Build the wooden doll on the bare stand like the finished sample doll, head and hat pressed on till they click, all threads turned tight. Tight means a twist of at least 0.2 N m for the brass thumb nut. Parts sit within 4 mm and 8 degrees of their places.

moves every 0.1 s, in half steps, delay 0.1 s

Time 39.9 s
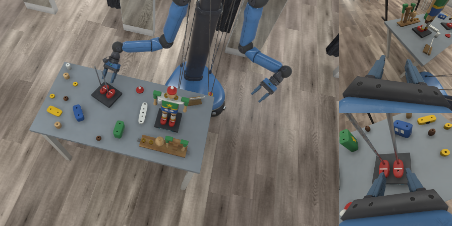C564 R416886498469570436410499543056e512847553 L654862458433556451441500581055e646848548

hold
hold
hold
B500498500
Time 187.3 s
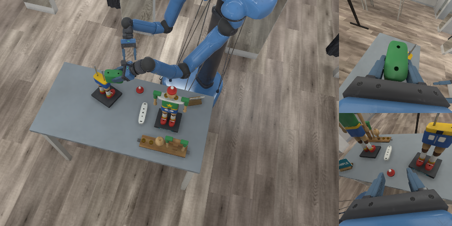C564 R455862519509556418401500489060e514863600 L438817463417556508510500600054e538838488

R523532425501506503500 L476482557500540500500
R529540408499506502500 L474480567500546500500
R533546397500508500500 L473480569500546500500
R535546393500508500500 L477486560500540500500
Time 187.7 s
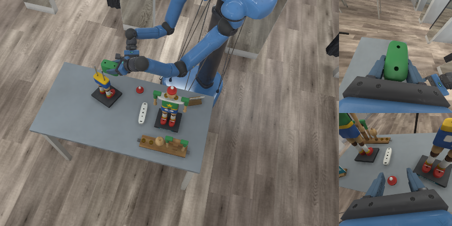C564 R461870500505557418400500494060e517863596 L432814477425556534541500591054e532830487

R535546393500508500500 L482490547502532501500
R534546391500508500500 L490504532502522501500
R535546389499508502500 L495516519499514502500
R536544390499510502500 L499524508
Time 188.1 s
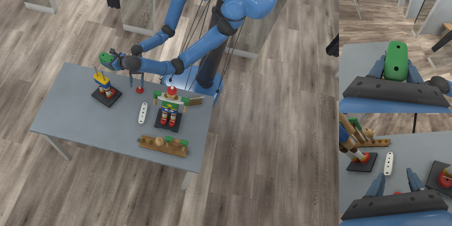C564 R468881476500557418400500500060e517860586 L429815485432556548558500582054e528826487

R535542393498512499500 L499524502500502500500
R533536403498516499500 L500514500
R528530417497518501500
R522528438497514501500 L502498501
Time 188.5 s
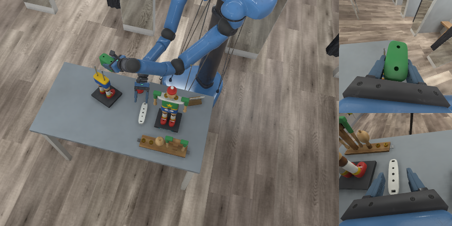C564 R476890454491556418401500511060e517856574 L429818485433556548558500581054e529827488

R516530459498510499500
R508532479500506500500
R500528494
R499518502
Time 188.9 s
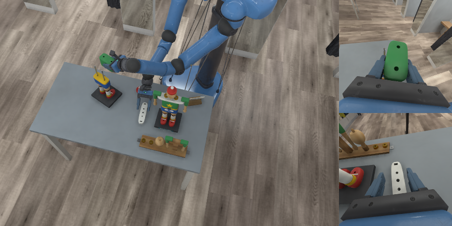C564 R478897448487556418401500515060e518853569 L429818485433556548558500581054e529827488

hold
hold
R500498500
L498498499
L480498496
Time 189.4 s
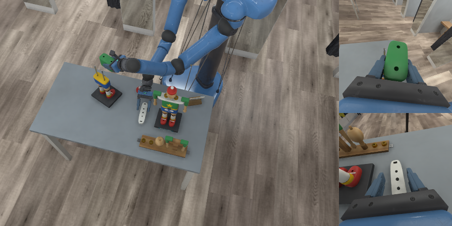C564 R478897449487556418401500515060e517853569 L429818485433556548558500581054e529827488

L459498495
L443498493
L439498491
L451500494
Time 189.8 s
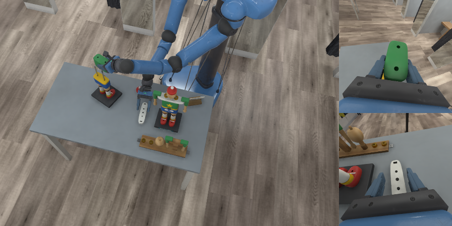C564 R477897449487556418401500515060e517853569 L417819483433556549559500581054e523817487

L467502496
L486506499
L498506499502500501500
L500504500
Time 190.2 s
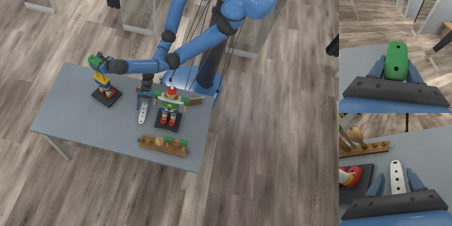C564 R477897449487556418401500515060e517853569 L413820483433556549558500581054e521813487

hold
L502498501
L502498501
hold
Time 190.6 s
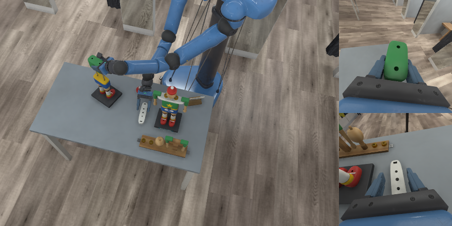C564 R477897448487556418401500515060e517853569 L413820483433556549558499581054e521813486

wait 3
L502502501
L502506501
L500508500
L500508500
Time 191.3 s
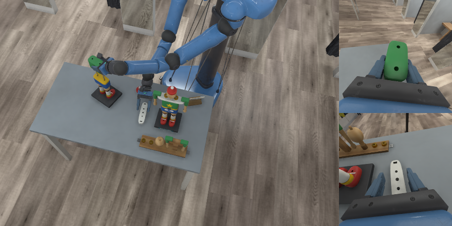C564 R477897449487556418401500515060e517853569 L413822483433556549558499581054e521814487

L502508501
L502508501
L502508501
L502508501
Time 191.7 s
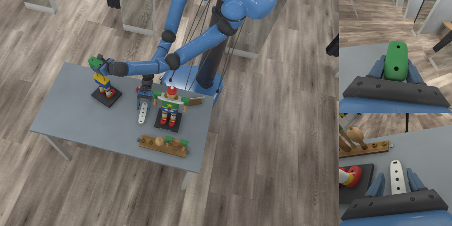C564 R477897448487556418401500515060e517853569 L413824483433556549558499581054e522815487

L502506501
L500506500
L500506500
hold
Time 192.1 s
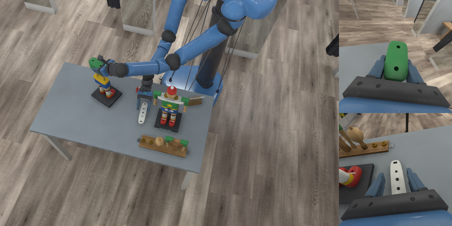C564 R477897448487556418401500515060e517853569 L413826483433556549558499581054e522815487

hold
hold
L502514501
L502534501
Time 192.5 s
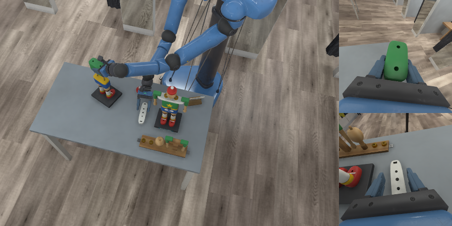C564 R477897449487556418401500515060e517853569 L413826483433556549558499581054e522815487

L500554500
L500562500
L502558501
L502548501
